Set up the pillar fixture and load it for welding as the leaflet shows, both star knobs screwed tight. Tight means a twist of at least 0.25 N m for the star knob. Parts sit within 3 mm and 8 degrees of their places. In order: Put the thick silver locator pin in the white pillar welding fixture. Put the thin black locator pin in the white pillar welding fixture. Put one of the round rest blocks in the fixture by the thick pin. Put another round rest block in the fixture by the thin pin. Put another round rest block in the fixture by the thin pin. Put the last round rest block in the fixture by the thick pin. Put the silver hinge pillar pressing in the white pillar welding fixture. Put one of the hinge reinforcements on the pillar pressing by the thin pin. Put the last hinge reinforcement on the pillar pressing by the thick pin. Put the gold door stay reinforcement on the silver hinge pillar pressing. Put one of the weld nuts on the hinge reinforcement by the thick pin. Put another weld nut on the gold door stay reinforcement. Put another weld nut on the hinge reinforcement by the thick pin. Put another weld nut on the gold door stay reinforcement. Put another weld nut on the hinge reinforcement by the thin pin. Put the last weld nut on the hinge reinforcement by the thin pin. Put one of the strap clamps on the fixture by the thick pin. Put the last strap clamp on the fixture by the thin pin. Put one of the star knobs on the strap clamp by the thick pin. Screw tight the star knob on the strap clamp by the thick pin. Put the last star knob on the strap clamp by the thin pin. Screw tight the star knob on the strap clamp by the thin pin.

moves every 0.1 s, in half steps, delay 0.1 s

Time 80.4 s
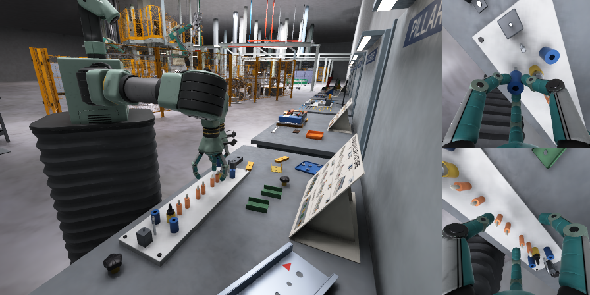C519 R492586435500600500484500401086t500449647i544525646m456525646e489507368 L497598491500600500587500451021t500518646i516491647m484490647e452535545

L498502500
hold
hold
hold
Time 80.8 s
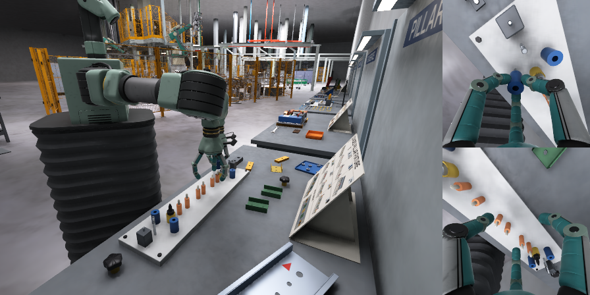C519 R492586434500600500484500401086t500449647i544525646m456525646e489507367 L497598491500600500587500451021t500518646i516491647m484490647e452535545

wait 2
L496498502
L498502502502500500500
L498508502
L500510502
L498510502
